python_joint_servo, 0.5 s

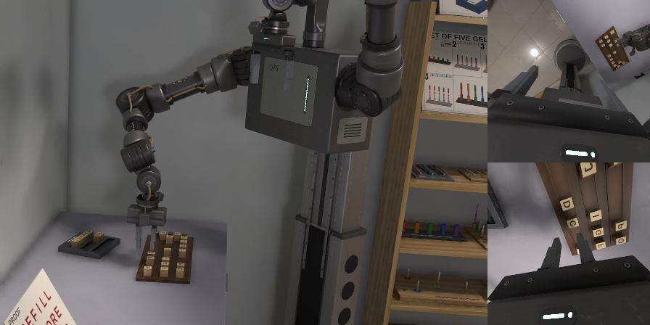R joints 62 37 -103 99 -63 -27 -80, 413 -259 829, 0 0 -100, -74 67 0, 31. L joints 153 20 -100 130 -54 52 -147, 299 105 1378, 0 0 -100, 0 -100 0, 110. Torso joints 888. Camera 1383 1297 1562, -63 -74 -24, -77 63 8
right.servo_j([1.081, 0.643, -1.797, 1.727, -1.099, -0.464, -1.393])
right.gripper.move(0.031)
left.servo_j([2.668, 0.356, -1.741, 2.277, -0.939, 0.899, -2.574])
left.gripper.move(0.110)
torso.move(0.888)

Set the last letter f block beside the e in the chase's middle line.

right.servo_j([1.047, 0.432, -1.804, 1.676, -1.152, -0.521, -1.308])
left.servo_j([2.668, 0.353, -1.740, 2.275, -0.938, 0.899, -2.572])
